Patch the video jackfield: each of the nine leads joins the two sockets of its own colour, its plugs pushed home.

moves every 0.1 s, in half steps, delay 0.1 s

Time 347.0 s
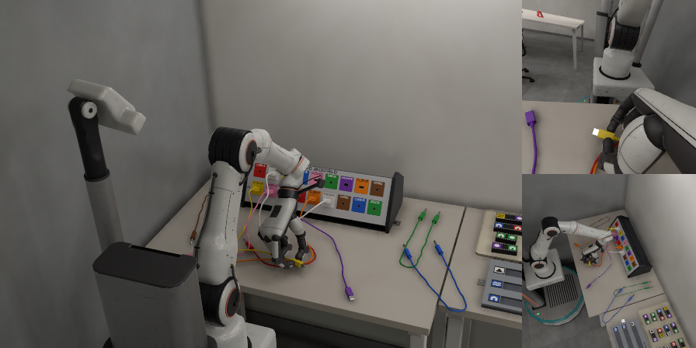C530 R504787623529592474426504432002t524550654i526582657m509564589r486560580l469559572e470674588

R497466514529550495500
R498472518534560495500
R497474520534566495500
R498474525535568497500
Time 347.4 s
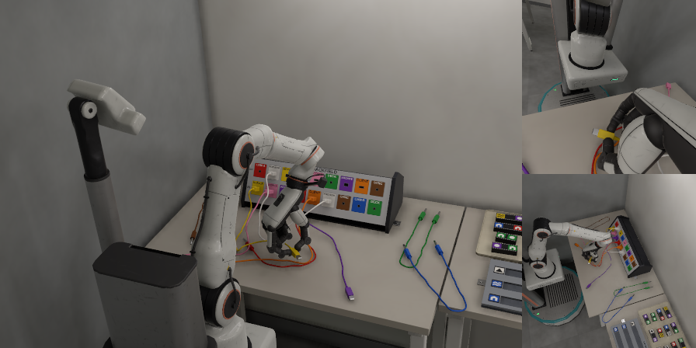C530 R503780627524596484407519470002t524550654i526582657m509564589r486560580l469559572e468668576

R497474527534568499500
R496474530534570501500
R495474532531570502500
R495472532530570506500
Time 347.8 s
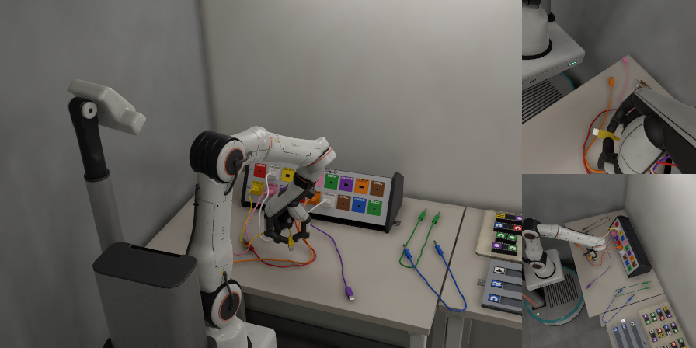C530 R502775634519598496405520525002t524550654i526582657m509564589r486560580l469559572e463664562

R494472534531570509500
R496472537533570509500
R495470539532570511500
R494470540531570513500
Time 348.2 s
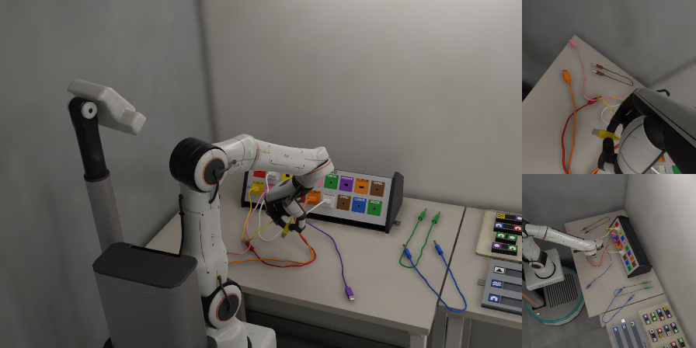C530 R500769643514599509432503573002t524550654i526582657m509564589r486560580l469559572e454662550

R493470544531568515500
R492470546530568517500
R492470546530568517500
R492470548528566516500
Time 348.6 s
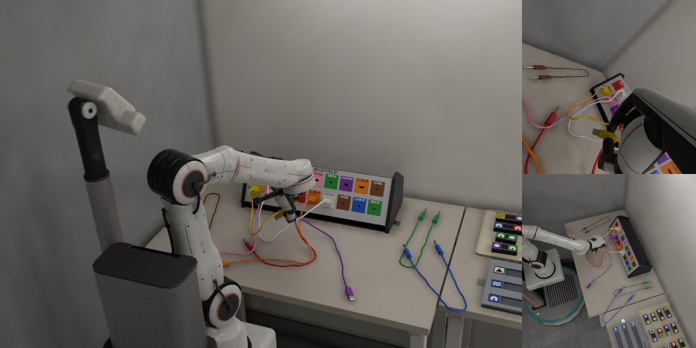C530 R499762654509597524479478595002t524550654i526582657m509564589r486560580l469559572e444663539

R490470552524562515500
R490472552519556511500
R489478543513546505500
R490480535508534501500r500501499
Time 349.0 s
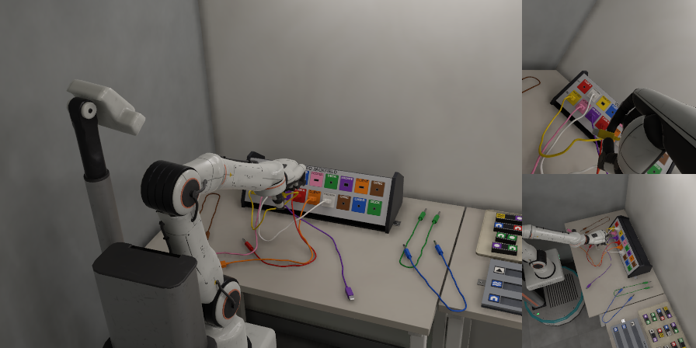C530 R497755667513593535528463589002t524550654i526582657m509564589r486560580l469559572e443664530

R491480531506528502500
R492476535503534503500
R494476542502544507500
R495478545499552515500
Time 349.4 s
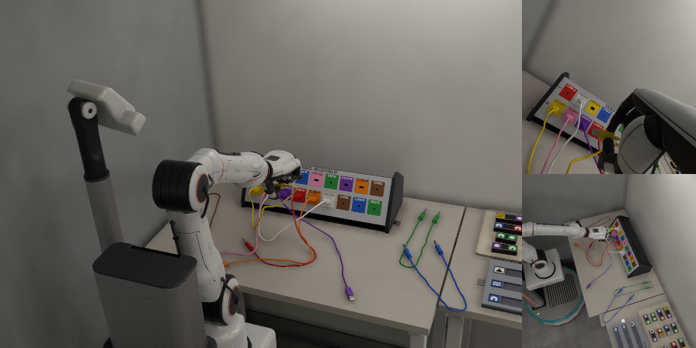C530 R496752673518593533549462579002t524550654i526582657m509564589r486561579l469559572e446663532

R497482544499560521500
R496488541499564527500
R496494537498566531500
R498496531495566532500
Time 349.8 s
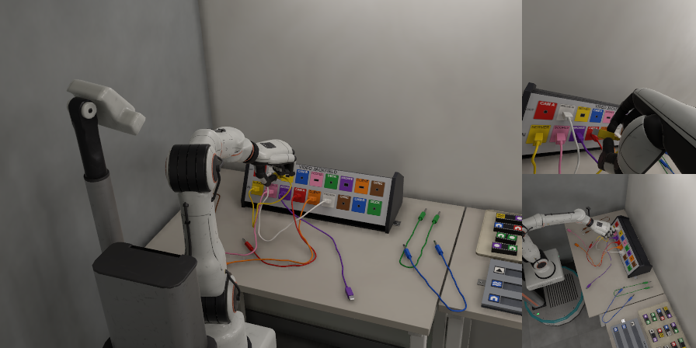C530 R495749682513596525585476547002t524550654i526582657m509564589r486561579l469559572e451662547

R501500528493566533500
R502504524492564535500
R505506521491566537500
R507508515491564537500
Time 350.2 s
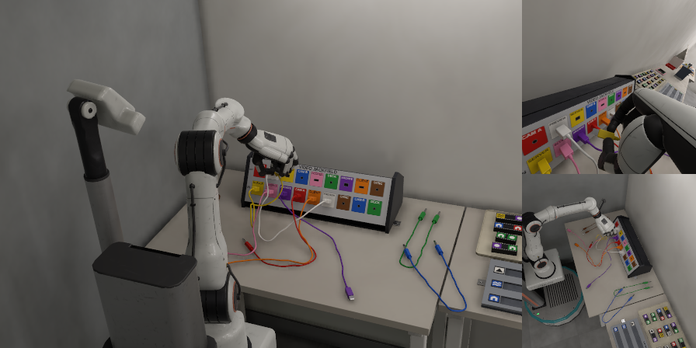C530 R493750687497599517600503500002t524550654i526582657m509564589r486561579l469559572e453664568

R509514512491564539500
R509516510491556537500
R511516512494544530500
R512512513495532521500
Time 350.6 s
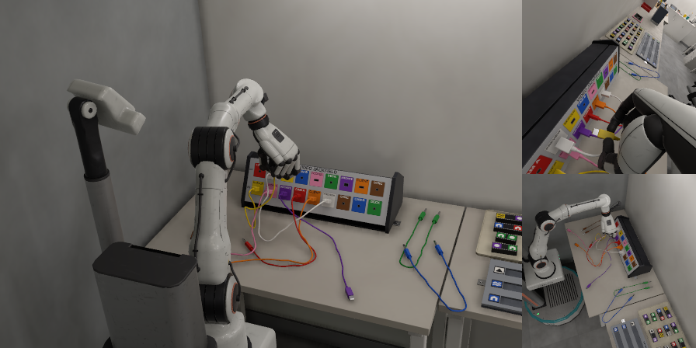C530 R492752690477596516585528456002t524550654i526582657m509564589r486561579l469559572e458671587

R509508510498518512500
R509506505500508506500
hold
hold
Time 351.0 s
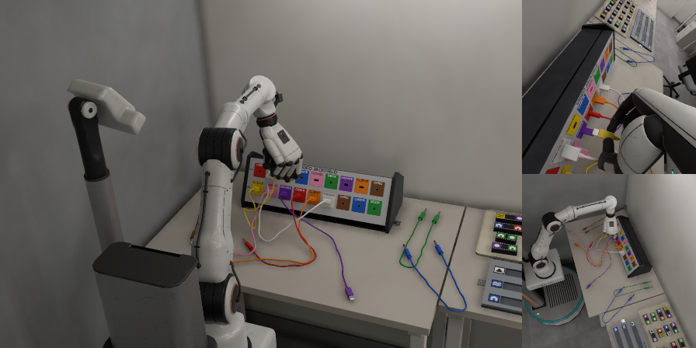C530 R493754692471594518576534445002t524550654i526582657m509564589r486561579l469559572e461676594

hold
R501498498
R502498501
R505506510495502502500
R510514525490506505500
